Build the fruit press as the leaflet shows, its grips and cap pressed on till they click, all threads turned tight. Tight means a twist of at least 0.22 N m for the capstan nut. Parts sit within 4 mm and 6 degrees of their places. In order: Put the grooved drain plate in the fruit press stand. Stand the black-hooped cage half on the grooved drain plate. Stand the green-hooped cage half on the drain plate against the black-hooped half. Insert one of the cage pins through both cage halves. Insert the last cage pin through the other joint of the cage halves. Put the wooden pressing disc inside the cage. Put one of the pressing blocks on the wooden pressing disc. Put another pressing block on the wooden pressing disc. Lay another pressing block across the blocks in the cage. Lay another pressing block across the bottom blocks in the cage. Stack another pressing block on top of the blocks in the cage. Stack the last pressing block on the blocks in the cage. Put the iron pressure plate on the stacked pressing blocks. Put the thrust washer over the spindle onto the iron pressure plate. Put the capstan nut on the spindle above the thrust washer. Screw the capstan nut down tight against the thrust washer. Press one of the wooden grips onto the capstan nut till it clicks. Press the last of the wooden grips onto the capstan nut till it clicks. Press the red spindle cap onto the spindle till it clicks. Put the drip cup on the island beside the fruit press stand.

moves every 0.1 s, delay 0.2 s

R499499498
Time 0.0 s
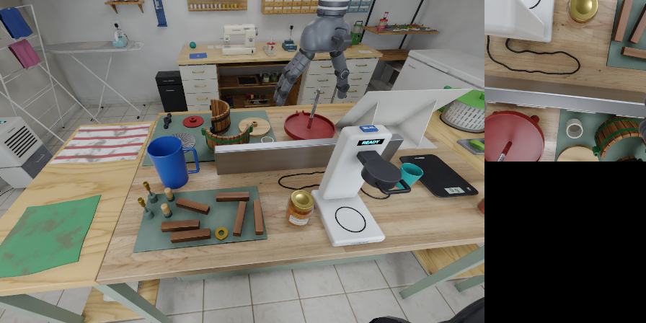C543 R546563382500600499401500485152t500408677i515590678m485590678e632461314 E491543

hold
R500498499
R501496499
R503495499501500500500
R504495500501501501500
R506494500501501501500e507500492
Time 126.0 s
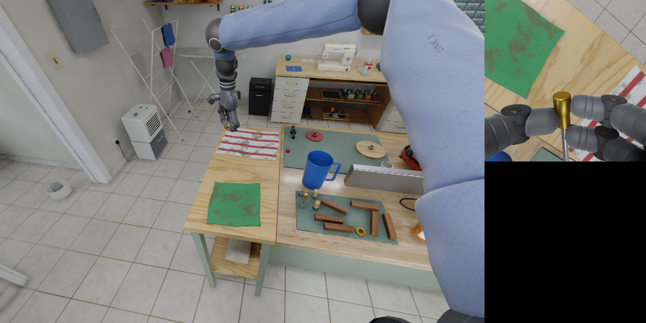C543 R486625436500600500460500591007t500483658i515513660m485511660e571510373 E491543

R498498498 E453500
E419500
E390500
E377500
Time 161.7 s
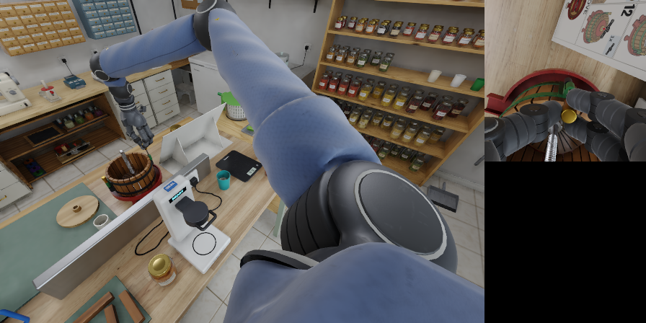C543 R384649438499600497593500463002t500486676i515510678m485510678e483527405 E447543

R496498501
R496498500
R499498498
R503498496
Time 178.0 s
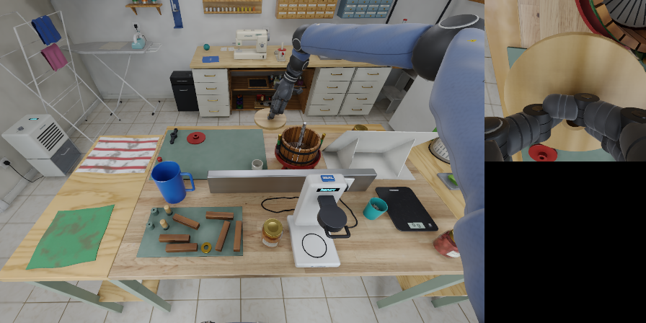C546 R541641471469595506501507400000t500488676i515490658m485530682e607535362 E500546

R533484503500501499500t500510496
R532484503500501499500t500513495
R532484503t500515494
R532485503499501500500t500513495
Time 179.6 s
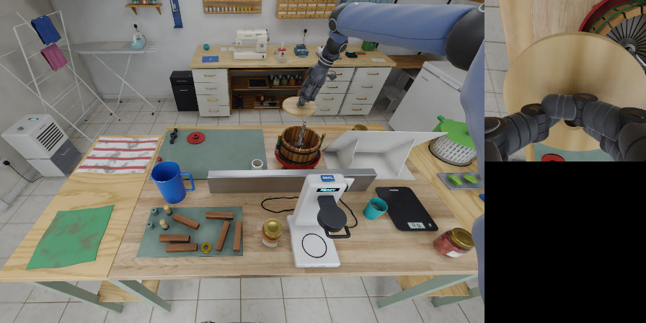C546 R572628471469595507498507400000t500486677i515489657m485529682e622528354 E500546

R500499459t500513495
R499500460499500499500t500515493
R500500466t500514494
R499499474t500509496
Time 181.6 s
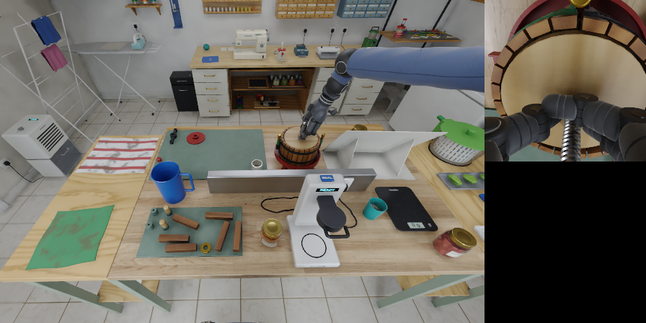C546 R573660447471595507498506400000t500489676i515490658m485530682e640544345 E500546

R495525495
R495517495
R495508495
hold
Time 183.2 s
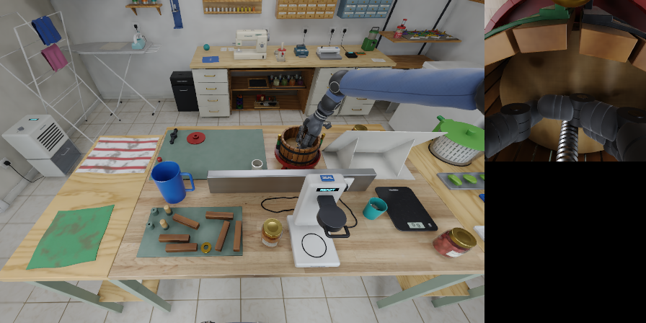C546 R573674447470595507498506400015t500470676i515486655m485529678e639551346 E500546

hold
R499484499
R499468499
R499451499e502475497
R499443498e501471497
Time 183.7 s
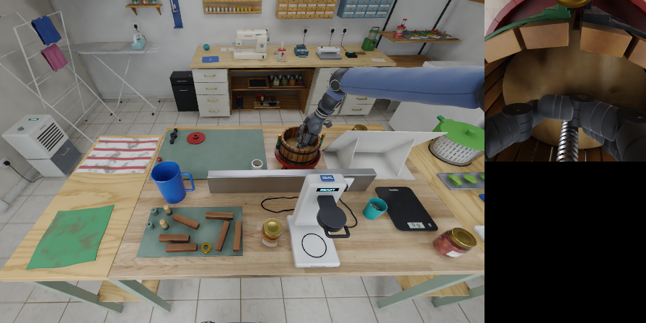C546 R572668447470595507498507400015t500470676i515486655m485529678e640548345 E500546

R499434499e499467497
R499432499
R498433498
R494438494
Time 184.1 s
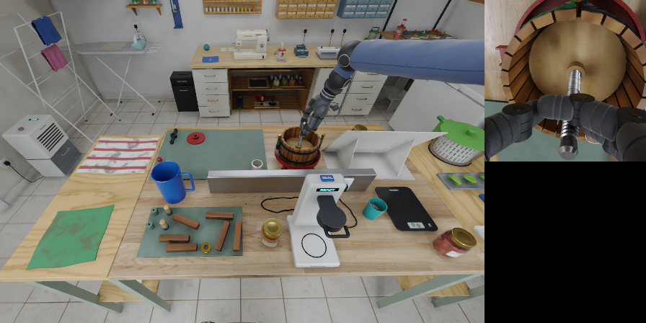C546 R573642447470595507498507400015t500470676i515486655m485529678e642534342 E500546

R478466479499498499500
R462499463499496498500
R454516455500496497500e501506501
R453518454500496498500e501506501
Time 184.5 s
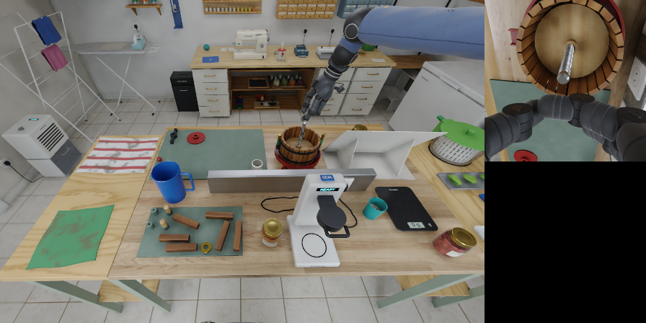C546 R565628439471596506501507400015t500470676i515486655m485529678e643527340 E500546

R453519453500496498500e497507504
R454519454500496498500e494510507
R454519454500496498500e490510510
R453519454500496498500e487509512
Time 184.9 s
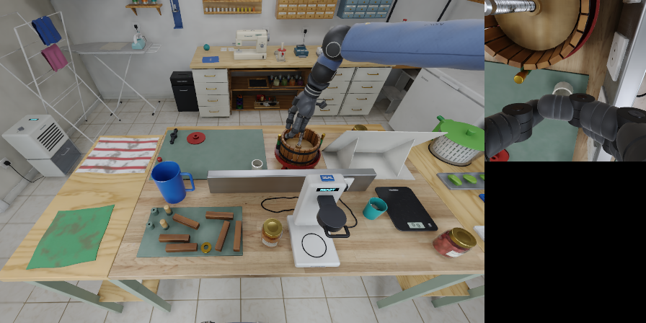C546 R546636420475597506507508400015t500470676i515486655m485529678e643529341 E500546

R454519454500496498500e485508513
R454518454500496498500
R453519454499495498500
R454519454500496499500
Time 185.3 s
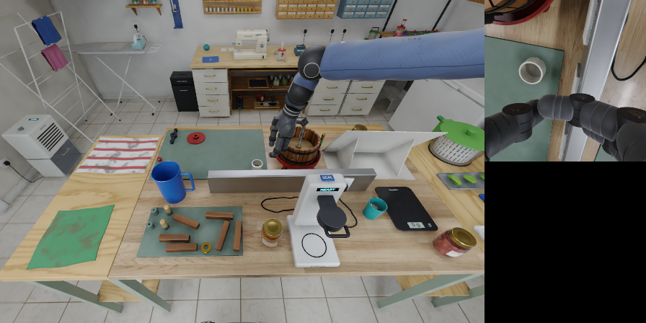C546 R524646398479598505513508401015t500470676i515486655m485529678e636531347 E500546

R454518455500496499500e472511519
R454519454500496498500e467509521
R454518454500496498500e462511522
R454518454500496498500e458513522
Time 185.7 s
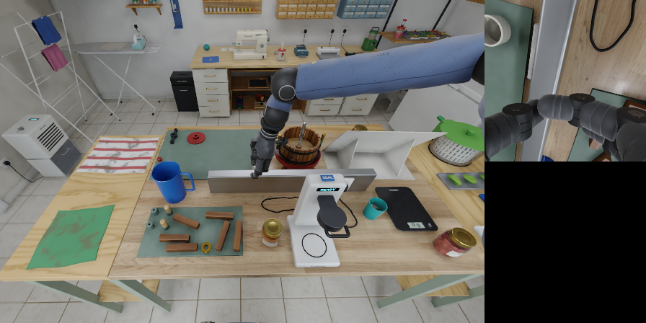C546 R507654382481598504519507402015t500470676i515486655m485529678e622535356 E500546

R453519454501496498500e455514522
R454520454501496498500e451515521
R455519454500496498500e448516519
R455518454500496498500e443516518
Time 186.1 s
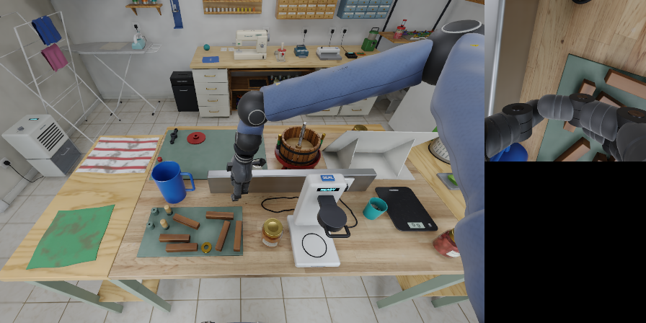C546 R486663360485599504525508404015t500470676i515486655m485529678e602540366 E500546

R455519454501496498500e438518515
R453518453501496498500e434518513
R454521453501496498500e432522509
R455517456501496498500e432517505
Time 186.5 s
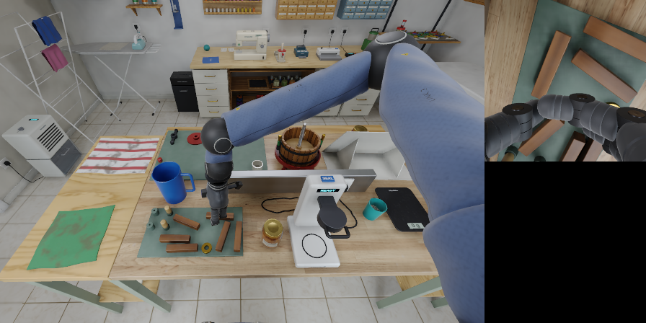C546 R470671343488599504530508405015t500470676i515486655m485529678e574548373 E500546

R459521457500496498500e437520502
R462517462501496499500e444520498
R475519475501498499500e463519498
R489519489
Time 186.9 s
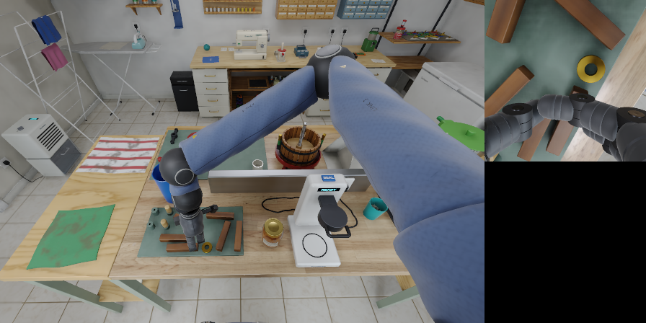C546 R453679326490599505536508407015t500470676i515486655m485529678e546555373 E500546

R497512496
R500504499
hold
hold
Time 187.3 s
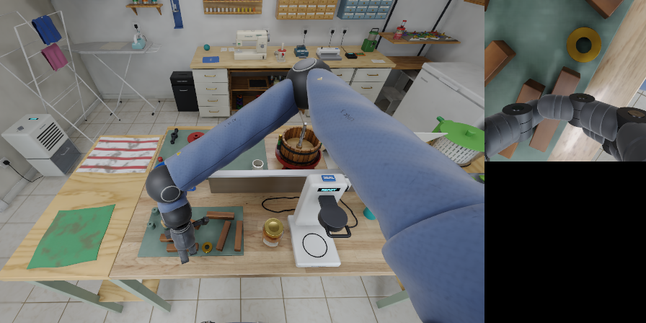C546 R450685323491599505536508407015t500470676i515486655m485529678e541560373 E500546

hold
hold
R499500499
hold
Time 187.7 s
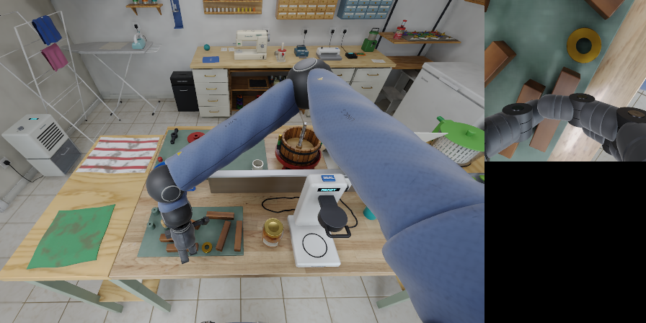C546 R450685323491599505536508407015t500470676i515486655m485529678e541560373 E500546

R499500499
hold
hold
Rt500496500m500490500
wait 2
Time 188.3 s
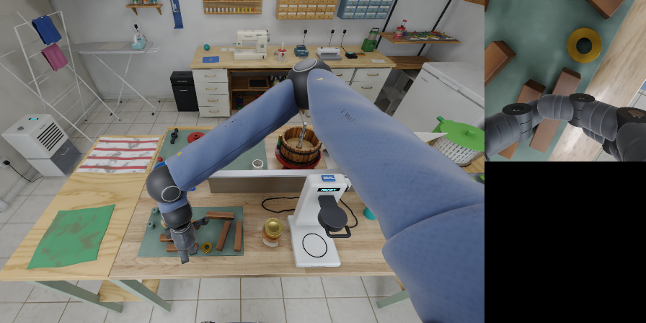C546 R450685323491599505536508407015t500469676i515486655m485527678e541560373 E500546

hold
hold
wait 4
R506507500
R513514501500499500500
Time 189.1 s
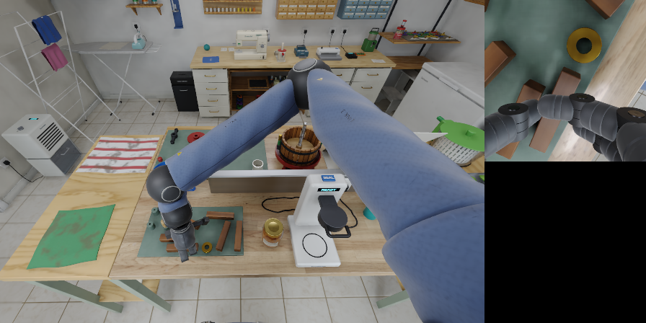C546 R450685323491599505536508407014t500466676i515486655m485519678e541560373 E500546

R512517501
R507514500
R503510499t500499501
Rt500499502
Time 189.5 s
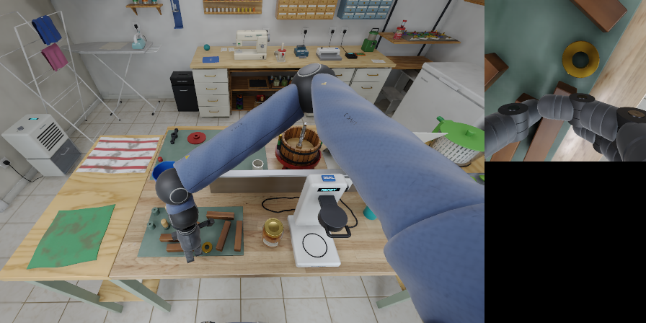C546 R454690324490599506537509408013t500467675i515486655m485519678e545564373 E500546

R500509495t500500504
R500508491
R501509489t500502504
R500510488t500506502
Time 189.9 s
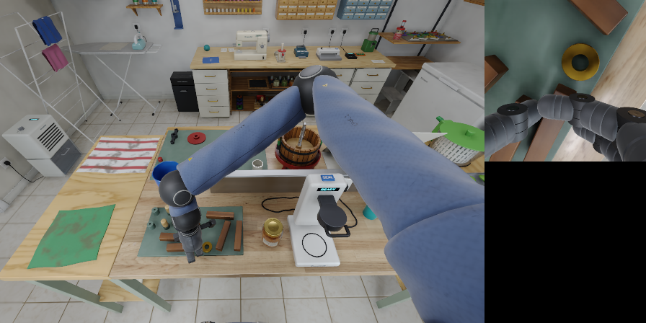C546 R454690324488599508537511408016t500464677i515486655m485519678e545564374 E500546

R500510487t500513500
R499510487t500521496
R499510490t500526491
R499507494495500497500t500519491
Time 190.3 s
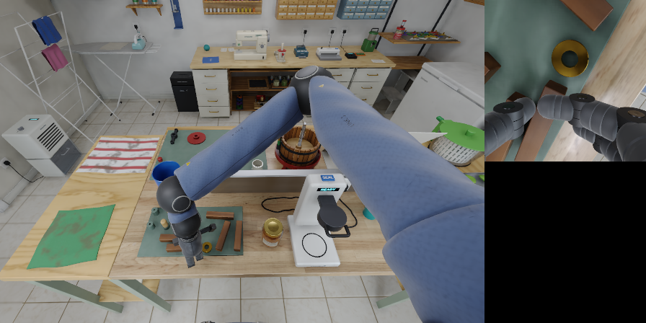C546 R454690320488599509536513408017t500464680i515486655m485519678e542565373 E500546

R500503496496502498500t500514491
R499498498497504498500t500502496
R497497499498506499500t500491502
R495496499499507500500t500489505
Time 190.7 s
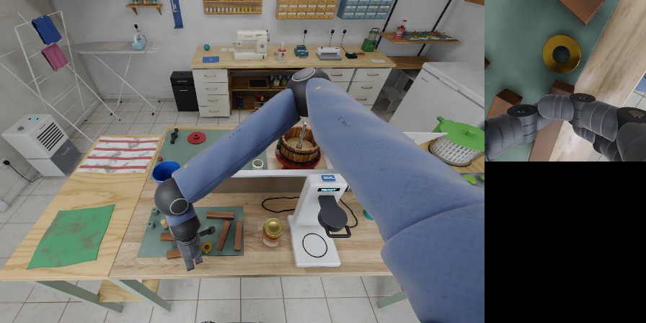C546 R455691318490599507535510407002t500479671i515487655m485519678e542565372 E500546

R495497499499507500500t500491505
R494497499499507500500
R494498499500507500500t500499501
R495498498500508500500t500501500
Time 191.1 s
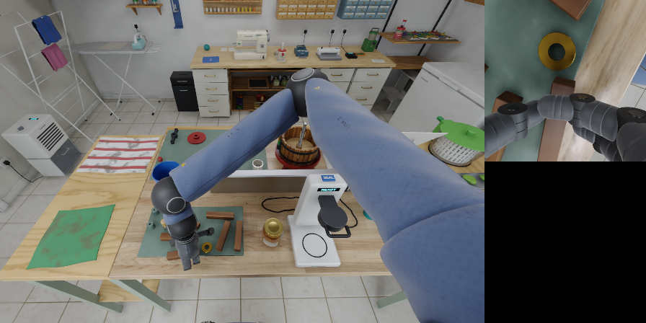C546 R453690319491599506524508403013t500467676i515486655m485519678e541566372 E500546

R495497498500508499500t500499500e494498500
R496497499500507499500e495497500
R495498499500507500500e497498500
R496498499500506500500e499501500
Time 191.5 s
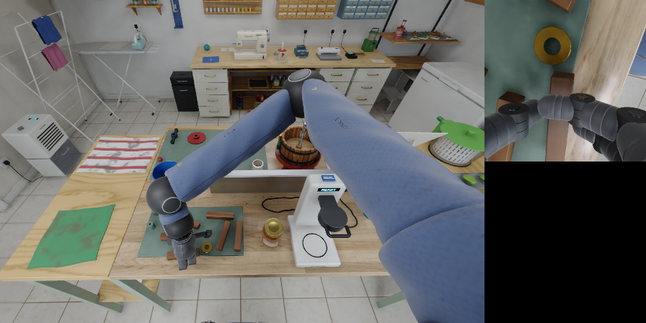C546 R451689318492599507514508401014t500467676i515486655m485519678e537565372 E500546

R497498499500504500500e500501500
hold
hold
R499500499
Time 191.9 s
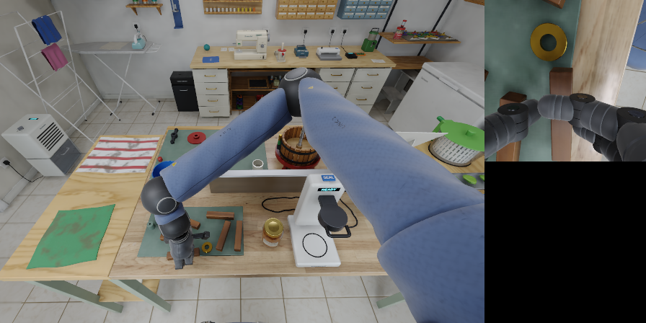C546 R450688318493599507507508401015t500466676i515486655m485519678e537565372 E500546

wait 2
R500500499501496500500
R501500500501493500500
R502501500500491500500
R502501500500490500500
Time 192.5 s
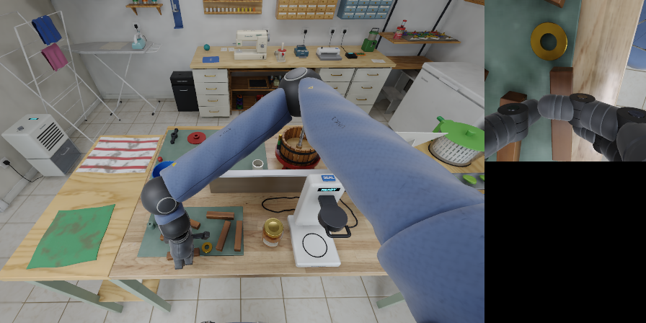C546 R451689318492599507511508401015t500466676i515486655m485519678e537565372 E500546

R503501500500490500500
R502500500500491500500
R502501500500491499500
R501501499500490499500
